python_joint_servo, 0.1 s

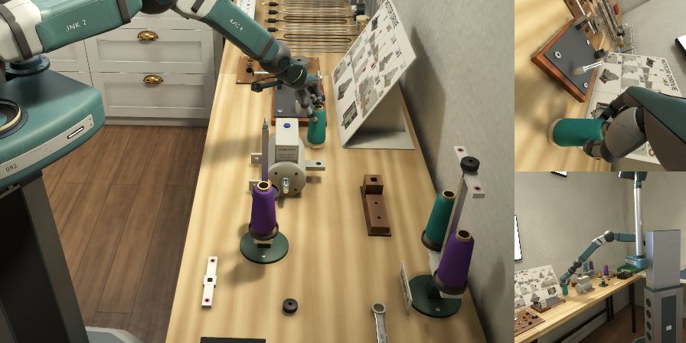R joints -71 73 60 3 -39, 313 712 96, 43 8 -90, -19 98 0, 18, tips 15 24 124, 15 70 125, 6 43 69. Torso joints 762. Base. Camera 914 -401 848, -46 65 -60, 81 58 0
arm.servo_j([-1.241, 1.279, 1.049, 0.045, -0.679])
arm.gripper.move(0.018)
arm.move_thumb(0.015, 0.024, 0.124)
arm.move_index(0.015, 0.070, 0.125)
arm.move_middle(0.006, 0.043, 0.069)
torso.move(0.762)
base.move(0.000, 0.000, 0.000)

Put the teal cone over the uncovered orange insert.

arm.servo_j([-1.242, 1.239, 1.074, 0.060, -0.679])
arm.gripper.move(0.003)
arm.move_thumb(0.017, 0.040, 0.121)
arm.move_index(0.017, 0.055, 0.121)
arm.move_middle(0.006, 0.043, 0.067)
